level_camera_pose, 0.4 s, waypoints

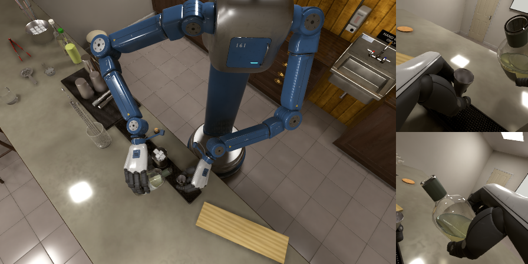R -205 1101 321, 18 86 -48, -9 -47 -88, 81, tips 23 15 177, 29 116 178, 5 118 178, -18 117 172, -39 115 155. L -63 1197 348, -74 67 -6, -8 0 100, 2, tips 22 -49 177, 22 -83 178, 9 -62 106, -14 -57 93, -30 -56 84. Camera 1267, 3 88 48, 100 -3 0
R449775330518586452491453412081t500500500i500500500m500500500r500500500l500500500 L484799337426567494492500600002t500500500i500500500m500500500r500500500l500500500

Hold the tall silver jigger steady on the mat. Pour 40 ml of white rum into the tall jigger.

R451780325506589454511454412066t501532496i500484498m501491499r500498501 L484799337426567494492500600003i500499500l501500500
